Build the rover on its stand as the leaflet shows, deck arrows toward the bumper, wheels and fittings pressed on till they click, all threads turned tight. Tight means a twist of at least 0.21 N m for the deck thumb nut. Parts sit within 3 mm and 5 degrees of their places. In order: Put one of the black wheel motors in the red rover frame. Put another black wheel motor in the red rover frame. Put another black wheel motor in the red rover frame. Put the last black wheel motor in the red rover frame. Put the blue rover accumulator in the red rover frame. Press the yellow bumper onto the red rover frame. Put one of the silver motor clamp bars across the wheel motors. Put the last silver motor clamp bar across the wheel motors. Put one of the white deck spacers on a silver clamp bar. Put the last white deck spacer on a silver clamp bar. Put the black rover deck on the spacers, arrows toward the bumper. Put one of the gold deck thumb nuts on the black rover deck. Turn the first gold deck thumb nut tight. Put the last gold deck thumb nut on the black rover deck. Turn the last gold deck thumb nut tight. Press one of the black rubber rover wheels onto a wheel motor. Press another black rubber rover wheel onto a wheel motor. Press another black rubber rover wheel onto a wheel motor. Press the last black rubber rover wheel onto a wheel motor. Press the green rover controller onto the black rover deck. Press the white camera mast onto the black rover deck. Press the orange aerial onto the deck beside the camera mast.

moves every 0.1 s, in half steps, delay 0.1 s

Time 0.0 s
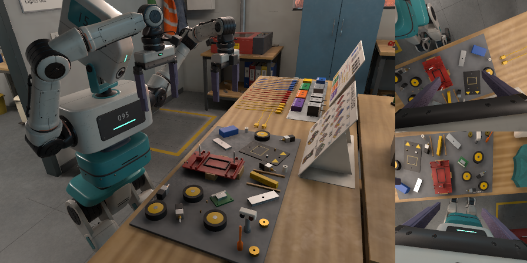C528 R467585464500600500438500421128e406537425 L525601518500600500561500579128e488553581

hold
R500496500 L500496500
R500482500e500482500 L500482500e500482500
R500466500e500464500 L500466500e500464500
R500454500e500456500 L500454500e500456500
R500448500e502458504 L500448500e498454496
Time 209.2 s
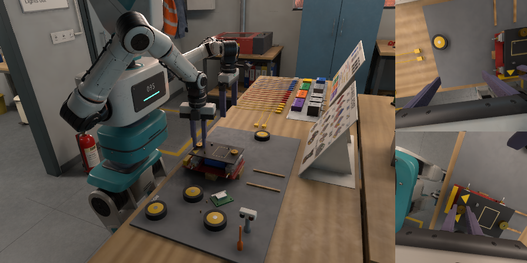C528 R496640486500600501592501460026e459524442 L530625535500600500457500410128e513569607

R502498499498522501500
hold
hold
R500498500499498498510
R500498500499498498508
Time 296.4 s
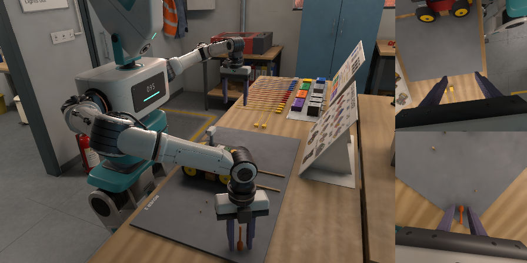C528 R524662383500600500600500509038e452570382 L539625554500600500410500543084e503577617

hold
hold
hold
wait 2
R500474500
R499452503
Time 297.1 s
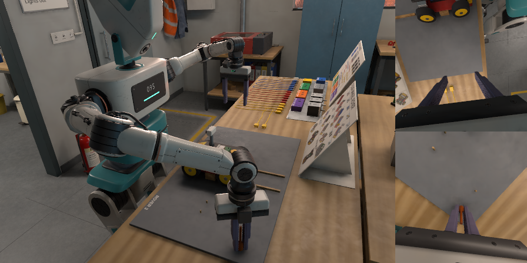C528 R523662383500600500600500509015e452569382 L539625554500600500410500543084e503577617

R497452521500494500500
R490468545500486500500
R483474572500476500500
R477476595500468500500
R474474608500464500500
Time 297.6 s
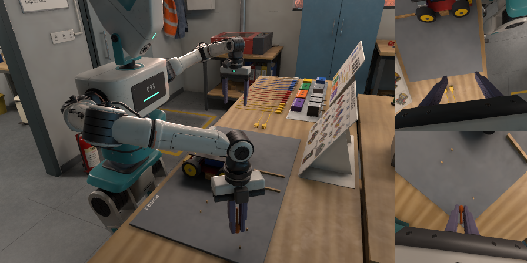C528 R521651395501600500597499523015e449562382 L539625554500600500410500543084e503577617

R473472615501464502500
R473472615501464502500
R473474615501462502500e520470528
R475474614503462501500
R473474615503464501500
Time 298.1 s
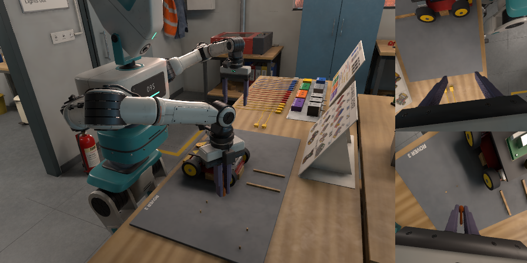C528 R513644426500600499583500555015e453554388 L539625554500600500410500543084e503577617

R472474613501464502500
R474472612500462500500
R475472614503462501500
R474474612503464501500
R477478600500468500500
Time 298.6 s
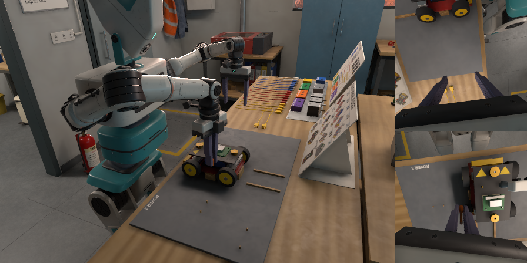C528 R506636457500600500559500581015e462549401 L539625555500600500410500543084e503577617

R480482583500474500500
R487496553503482501500
R493510528503490501500
R498512510
R499504503
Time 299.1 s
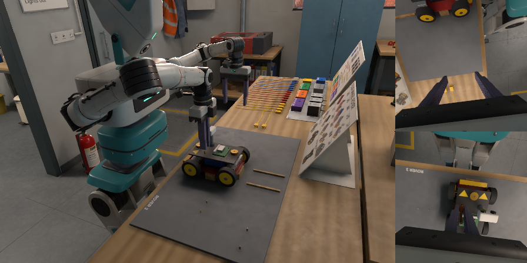C528 R502635473500600500543500590015e467548409 L539625554500600500410500543084e503577617

R500500500
hold
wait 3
R500504500
R500508500
R500510500
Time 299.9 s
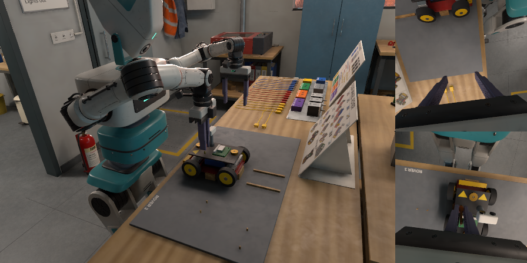C528 R502635473500600500543500590015e467548409 L539625554500600500410500543084e503577617

R500510500
R500510500
R500508500
hold
R500502500
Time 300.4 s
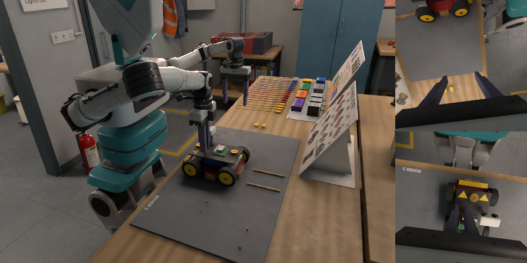C528 R502638473500600500543500590015e468549409 L539625555500600500410500543084e503577617

hold
hold
R500504500
R500508500e502498504
R500510500e502498504
R500510500
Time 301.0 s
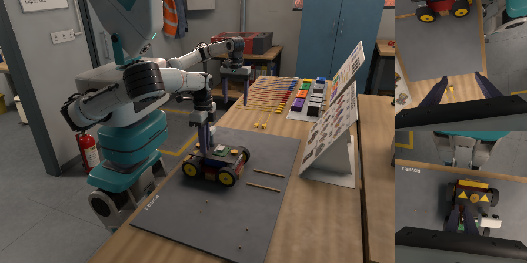C528 R502639473500600500543500590015e468549410 L539625554500600500410500543084e503577617

R500512500
R500514500
R500518500
R500522500
hold
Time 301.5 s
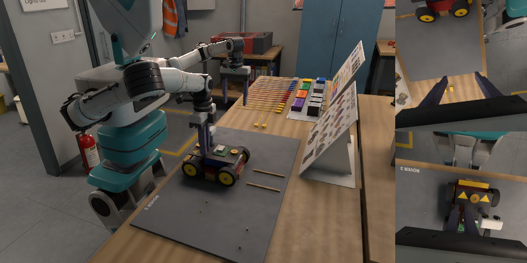C528 R501640473500600500544500590015e469549410 L539625555500600500410500543084e503577617

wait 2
R502514499
R502508499
R502502499
R502498499
R502496499
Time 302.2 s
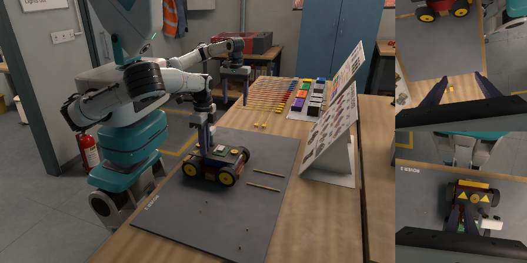C528 R502640473500600500543500590015e468550410 L539625555500600500410500543084e503577617

hold
hold
R502498499
R502500499500500500513
hold
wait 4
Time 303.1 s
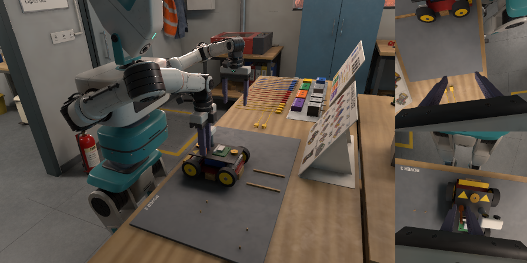C528 R502640473500600500543500590028e468550410 L539625554500600500410500543084e503577617

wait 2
R498472501
R498440501
R499412498
R495398489500500500540
R479412457500500500540
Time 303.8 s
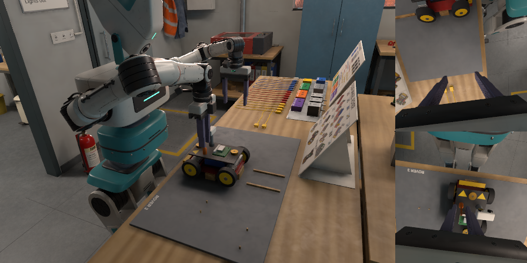C528 R502625473500600500543500590028e463543408 L539625555500600500410500543084e503577617

R463442422499500503540
R449476398499500503540
R445502389500500500540e414514413
R445514384500500500540e404524415
R445516384498500501540
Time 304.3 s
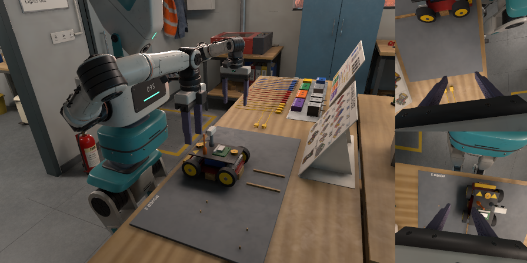C528 R490615449501600501543499590084e441544387 L539625554500600500410500543084e503577617

R442516384498500501534
R442514384
R442514384
R446516386e396552468
R452516399
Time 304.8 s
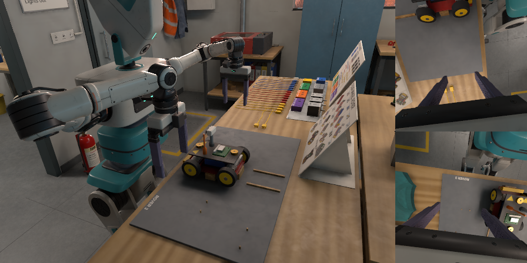C528 R475619417501600501543499590128e411558371 L539625554500600500410500543084e503577617

R460516415
R474522446
R488528475
R498520492
hold
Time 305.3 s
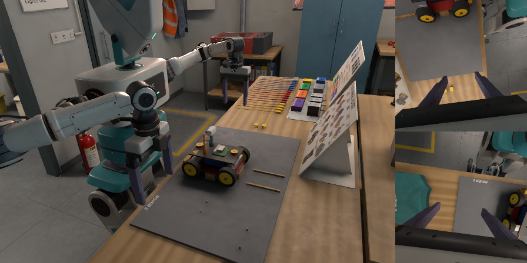C528 R467624402500600501543499590128e400567369 L539625554500600500410500543084e503577617

hold
hold
hold
hold
hold
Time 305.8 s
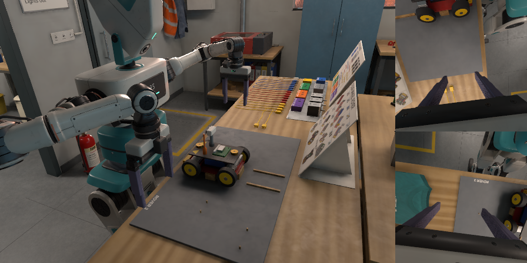C528 R467625402500600500543500590128e400567369 L539625554500600500410500543084e503577617

hold
hold
hold
hold
hold
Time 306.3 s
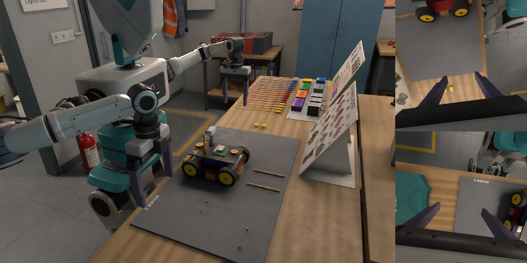C528 R467625402500600500543500590128e400567369 L539625554500600500410500543084e503577617

done
